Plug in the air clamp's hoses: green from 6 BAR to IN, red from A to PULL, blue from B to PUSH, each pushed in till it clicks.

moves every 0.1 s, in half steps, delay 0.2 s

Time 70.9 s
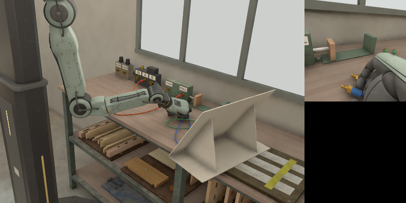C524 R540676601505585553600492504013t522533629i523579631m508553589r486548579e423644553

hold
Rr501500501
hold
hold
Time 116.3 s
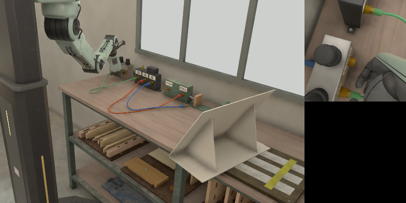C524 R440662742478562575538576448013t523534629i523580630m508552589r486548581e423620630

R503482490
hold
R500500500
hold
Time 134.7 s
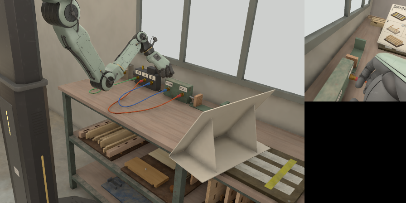C524 R524639659524591534570507429013t522534628i523580630m508552590r487549579e442627596

R500462500e500460500
R500462500e500460500
R500460500e500460500
R500460500e500460500
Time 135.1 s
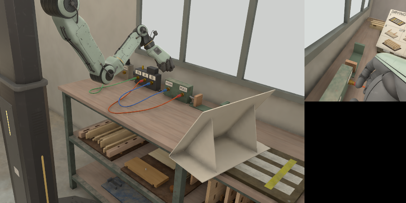C524 R524630659524591534571507429013t522534628i523580630m508552590r487549579e442618596

R500458500e500460500
R500460500e500460500
R500460500e500460500
R500462500e500460500
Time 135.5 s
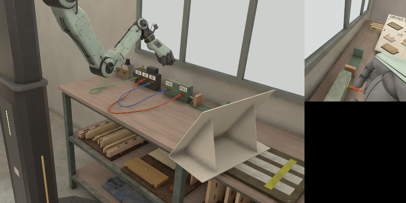C524 R524621659524591534571507429013t522534628i523580630m508552590r487549579e442609596

R500460500e500460500
R501460498e500460500
R501460498e500460500
R500460500e500460500
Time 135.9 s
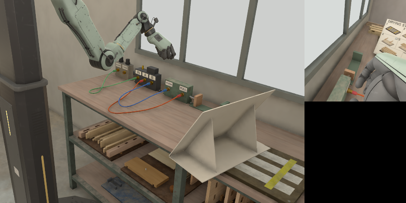C524 R524612659524591534571507429013t522534628i523580630m508552590r487549579e442600596

R500462500e500460500
R500460500e500460500
R500460500e500460500
R500460500e500460500
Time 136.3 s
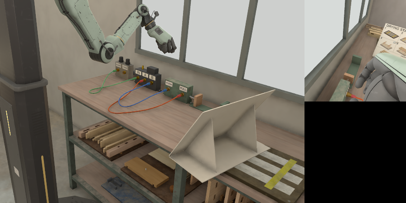C524 R524603659524591534571507429013t522534628i523580630m508552590r487549579e442591596

R500464500e498460499
R500472500e495462496
R498482499e497474498
R498490499e498488499
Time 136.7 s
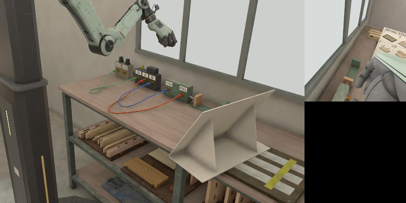C524 R524595659524591534571507430013t522534628i523580630m508552590r487549579e441582596

hold
hold
hold
Rt500499502i500502503m500500501
Rt501491512i500512514m499502516
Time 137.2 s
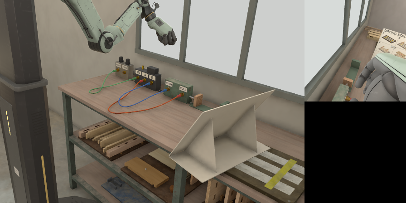C524 R524594659524591534571507429013t522534628i523580630m508552590r487549579e441581596

Rt501477519i500529519m498517540
R500500500t501461517i505538514m499552555
Rt500464508m501567543
Rt497476500i507513500m502548520
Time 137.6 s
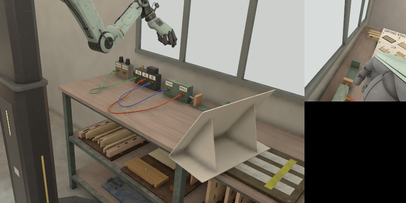C524 R524594659524591534571507429042t523518644i523601648m506559618r487549579e441581596

Ri504504500m502527502
Ri503504499m501512499
hold
Rt499499500m500504500
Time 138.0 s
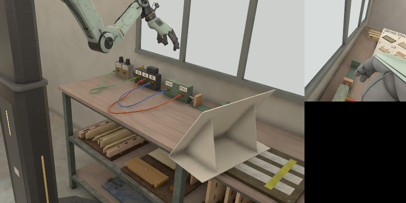C524 R524594659524591534571507429114t521488648i530622650m508620650r487549579e441581596

R507498485t499508501i500495501m500493500
R517496458502502501500t500512501i500490501m500489500
R529492432t500514501i500488501m500487500
R537490415503502502500t500512500i500489500m500489500
